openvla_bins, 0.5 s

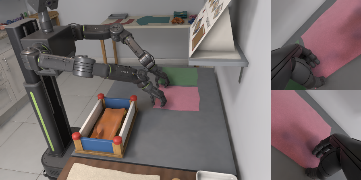R 130 76 1202, 9 85 51, 97 3 -23, 33, tips 12 15 104, 18 60 106, 3 61 105, -10 58 102, -23 59 91. L 169 -26 1363, 9 85 52, -98 -3 22, 31, tips 12 -17 105, 18 -60 106, 3 -61 105, -10 -59 102, -24 -60 92. Base. Camera 713, -7 -85 -52

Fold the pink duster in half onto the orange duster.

132 128 127 128 128 128 47 128 132 128 128 121 128 128 122 128 128 122 128 128 122 128 133 128 127 128 128 128 43 128 123 128 128 134 128 128 134 128 128 136 128 129 134 128 128 128 128
